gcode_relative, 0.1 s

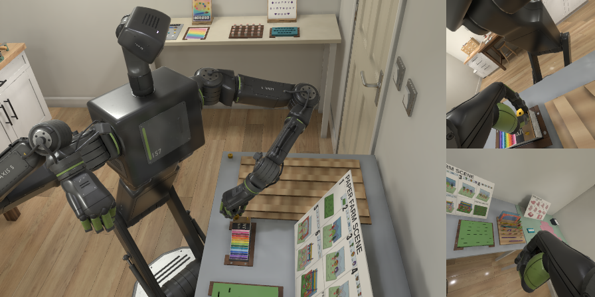R 302 -307 420, 0 0 -100, 100 0 0, 0, tips 21 44 80, 18 46 124, 6 44 74, -10 40 66, -22 38 60. L 248 110 70, 1 1 -100, 69 72 2, 7, tips 17 -35 124, 23 -51 125, 6 -62 125, -10 -41 58, -21 -40 53. Base. Camera 914 -488 1069, -59 51 -63, 69 72 -7

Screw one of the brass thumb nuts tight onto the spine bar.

T2 G91 G1 X0.0 Y0.0 Z0.0 A0.3 B0.2 C-12.4 S0.0
